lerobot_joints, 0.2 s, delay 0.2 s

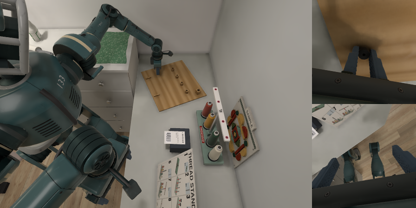R joints 112 32 -86 104 -68 100 -105, 399 -99 374, 0 0 -100, 0 -100 0, 110. L joints 88 108 -125 90 90 -53 6, 190 625 23, 0 1 -100, 40 -92 -1, 22. Torso joints 273. Base. Camera 553 -143 858, -26 51 -82, 91 41 -4
{"right_j1.pos": 111.7, "right_j2.pos": 32.2, "right_j3.pos": -85.9, "right_j4.pos": 104.2, "right_j5.pos": -68.0, "right_j6.pos": 100.2, "right_j7.pos": -105.4, "right_grip.pos": 100, "left_j1.pos": 87.6, "left_j2.pos": 108.1, "left_j3.pos": -124.6, "left_j4.pos": 90.3, "left_j5.pos": 90.2, "left_j6.pos": -53.1, "left_j7.pos": 5.7, "left_grip.pos": 20, "t1.pos": 273.1, "forward.pos": 0.0, "left.pos": 0.0, "turn_left.pos": 0.0}

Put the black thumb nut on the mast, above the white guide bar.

{"right_j1.pos": 111.7, "right_j2.pos": 32.2, "right_j3.pos": -85.9, "right_j4.pos": 104.2, "right_j5.pos": -68.0, "right_j6.pos": 100.2, "right_j7.pos": -105.3, "right_grip.pos": 100, "left_j1.pos": 87.3, "left_j2.pos": 108.9, "left_j3.pos": -122.4, "left_j4.pos": 91.5, "left_j5.pos": 89.5, "left_j6.pos": -55.1, "left_j7.pos": 6.8, "left_grip.pos": 15, "t1.pos": 273.1, "forward.pos": -0.1, "left.pos": -0.2, "turn_left.pos": 0.0}
